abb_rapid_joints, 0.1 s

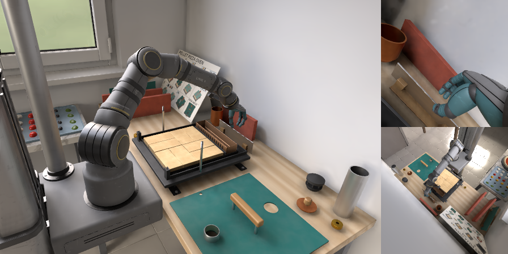R joints -44 49 -43 80 41 27 -9, 626 149 89, 0 0 -100, 100 2 0, 21, tips 12 22 105, 18 55 105, 3 56 105. Torso joints 516. Base. Camera -42 -589 601, 45 75 -48, 87 -50 4
MoveAbsJ [-44.4,49.2,-42.6,80.5,41.0,27.0,-9.3], vmax, fine, tool0;
g_MoveTo 21.1;
Set_thumb [12.5,21.6,104.6];
Set_index [17.7,55.2,105.2];
Set_middle [3.1,55.5,105.4];
Set_torso [515.7];
Set_base [0.0,0.0,0.0];

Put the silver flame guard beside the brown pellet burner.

MoveAbsJ [-44.4,49.2,-42.5,80.6,41.0,26.8,-9.3], vmax, fine, tool0;
g_MoveTo 9.2;
Set_thumb [13.5,32.7,101.6];
Set_index [17.7,49.2,103.2];
Set_middle [3.1,51.5,103.4];
Set_base [0.0,0.1,0.0];
